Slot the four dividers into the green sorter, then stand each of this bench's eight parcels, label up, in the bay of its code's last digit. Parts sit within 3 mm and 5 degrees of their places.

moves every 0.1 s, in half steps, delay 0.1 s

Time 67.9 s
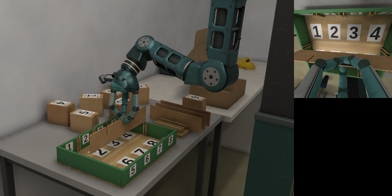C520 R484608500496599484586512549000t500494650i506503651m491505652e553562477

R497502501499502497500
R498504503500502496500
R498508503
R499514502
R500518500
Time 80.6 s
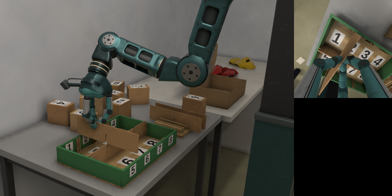C520 R465607485501600497551502586000t500490652i505503651m495503650e535560483

R500524500
R502526501
R502516501
R500506500
hold
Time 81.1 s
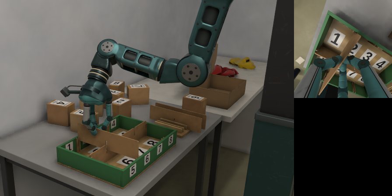C520 R465612486502600497551502586000t500490652i505503651m495503650e536560483

R500500500
hold
R500502500
R498514499
R498528499
R500540500
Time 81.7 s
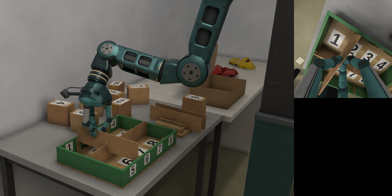C520 R465614485501600497551502586000t500490652i505503651m495503650e536560483

R499544502
R500536500
R500524500t500520488i477487481m522487482
R500512500t500507497i491495495m508495495
Rt500499500i501500500m499500500
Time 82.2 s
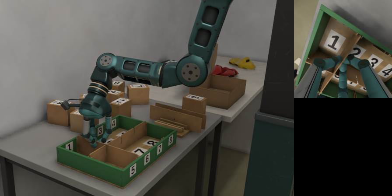C520 R464623485502600497551502586000t500490652i505503651m494503650e535560483

Rt500499500
Rt500499500i501501500m499501500
Rt500499499i502501499m498501499
Rt500495499i506504499m495503500
Rt500490499i512507500m489506501
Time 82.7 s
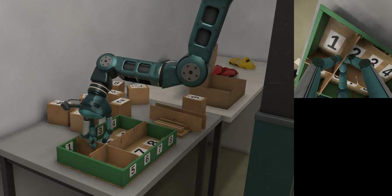C520 R464623486501600497551502586005t500486652i508505651m492505650e535560483

Rt500491500m490506502
Rt500496501i507504502
Rt500500501i502501501
R500500500
hold
